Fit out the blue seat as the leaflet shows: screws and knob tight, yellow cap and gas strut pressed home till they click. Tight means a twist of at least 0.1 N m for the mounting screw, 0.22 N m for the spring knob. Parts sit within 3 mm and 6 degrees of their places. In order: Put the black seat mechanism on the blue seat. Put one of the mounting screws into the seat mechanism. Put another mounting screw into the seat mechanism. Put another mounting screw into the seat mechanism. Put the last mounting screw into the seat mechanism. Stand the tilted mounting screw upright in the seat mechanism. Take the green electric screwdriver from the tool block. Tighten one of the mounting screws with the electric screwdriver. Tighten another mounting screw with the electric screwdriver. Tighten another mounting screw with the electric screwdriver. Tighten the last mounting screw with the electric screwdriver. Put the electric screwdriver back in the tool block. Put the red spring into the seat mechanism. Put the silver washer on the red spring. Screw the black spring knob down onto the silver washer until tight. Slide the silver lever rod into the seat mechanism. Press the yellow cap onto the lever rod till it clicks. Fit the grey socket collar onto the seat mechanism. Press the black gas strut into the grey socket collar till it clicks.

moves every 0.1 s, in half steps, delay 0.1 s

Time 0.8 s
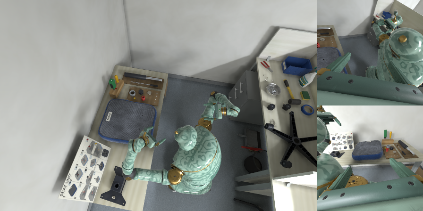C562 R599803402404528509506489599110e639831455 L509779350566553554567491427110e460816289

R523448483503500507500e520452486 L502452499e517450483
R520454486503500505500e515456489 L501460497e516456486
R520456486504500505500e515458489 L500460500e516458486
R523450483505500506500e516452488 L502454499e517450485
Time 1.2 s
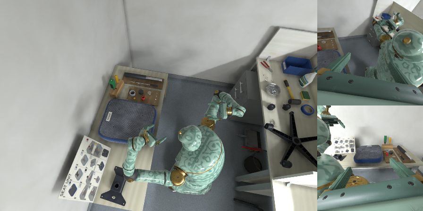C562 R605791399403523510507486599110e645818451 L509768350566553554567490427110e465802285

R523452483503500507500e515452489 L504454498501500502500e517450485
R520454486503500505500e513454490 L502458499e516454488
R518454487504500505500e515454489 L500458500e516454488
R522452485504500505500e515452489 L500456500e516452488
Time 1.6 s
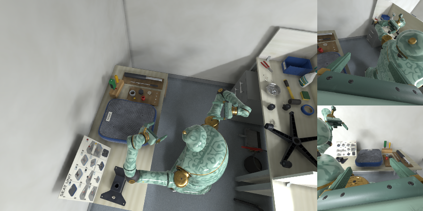C562 R609780395402518511508483598110e648808449 L510758350566553554567491427110e468791283

R524450485503500505500e515450489 L501454497e516450488
R520454486503500505500e514454491 L499456498e516452488
R516458488504500505500e512458492 L500462500e515456489
R516458488504500505500e512458492 L500462500e514458491
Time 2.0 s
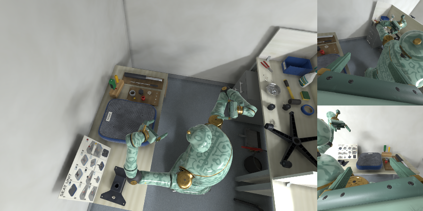C562 R613771393402514511508481598110e650800447 L510750349566553554567491427110e471783281

R518458487503500505500e514460491 L500460500e514458493
R516458488502500504500e512460492 L502462499e514458491
R518456487504500503500e514456491 L502458499e514454491
R516458488504500505500e512460492 L500460500e514456491
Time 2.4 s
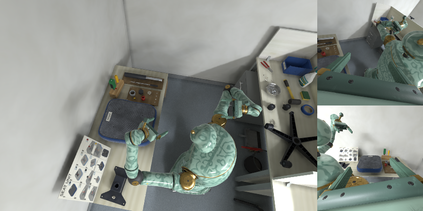C562 R617761390401511511509479597110e654788445 L510740349566553554567491427110e475771278

R515462489503500505500e510462493 L500464500e514458491
R515458489502500504500e512458492 L500460500e513458494
R513462490502500504500e508462494 L500466500e511464495
R514462491502500504500e510464493 L500466500e511462495
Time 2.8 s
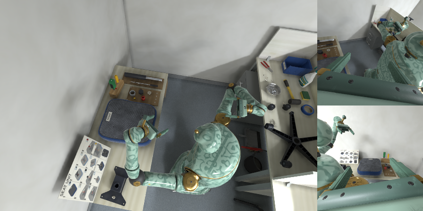C562 R620752387401507512510477597110e656779443 L510732350566553554567491427110e478762277

R512468492504500503500e508466494 L500468500e511466495
R514468491504500503500e508468494 L502468499e509466496
R514464491e510466493 L500468500499500498500e509464496
R513464490502500504500e508464494 L500466500e511462495
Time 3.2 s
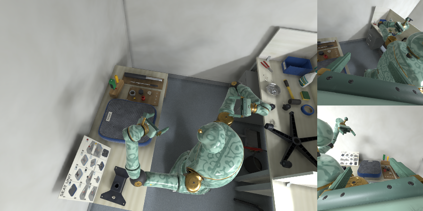C562 R623745386401505512510476597110e658774442 L509726350566553554567491427110e479756277

R513460490e508458494 L500460500e511456495
R513454490502500504500e508454494 L500458500e513452494
R515452489502500504500e510452493 L500456500e513450494
R515454491504500503500e510454493 L498456501e511452495
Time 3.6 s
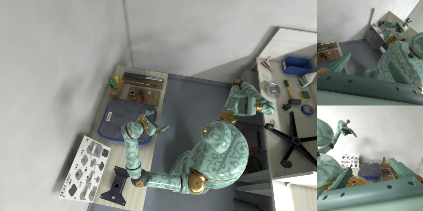C562 R626736384401502512511475596110e660765441 L509717350566553553567490427110e482746275

R514452491504500503500e510452493 L498454501e512450497
R511454490502500504500e508452494 L498456501e511450495
R511458490502500504500e505454496 L500460500e510454493
R510466493e499454498 L500468500e507460492
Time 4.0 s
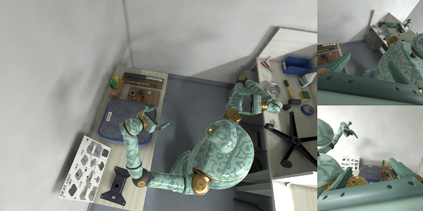C562 R628726382401500512511474596110e662754439 L509708350566553553567490427110e484735275

R506472495501500502500e499464498 L498476501e506470493
R505480496e500478500 L498484501e505480496
R504488498 L498488501e503488501
Le502494499
